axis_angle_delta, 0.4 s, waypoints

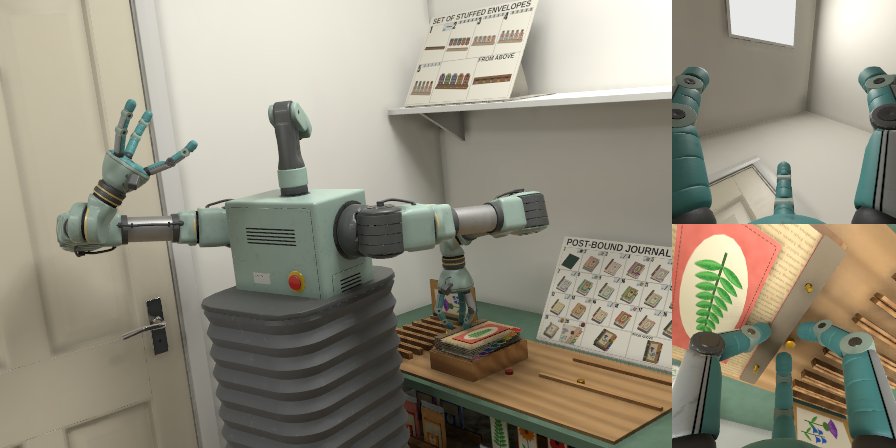R 456 -118 109, 0 0 -100, 24 97 0, 31, tips 0 -24 147, 20 12 147, -20 11 146. L -262 79 721, 53 -39 75, 43 -64 -64, 142, tips 0 82 147, 71 -41 147, -71 -41 147. Base. Camera -1237 -1199 756, 74 64 -17, 64 -76 -11

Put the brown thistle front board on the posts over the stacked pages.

right position: 1.4 0.8 2.3; rotation: 0.19 -0.28 0.94 5.1; gripper: 2.9; thumb: 0.0 0.2 0.0; index: -0.2 -0.1 0.0; middle: 0.1 -0.1 0.0
left position: 0.0 0.0 0.0
base: 0.0 0.0 0.0
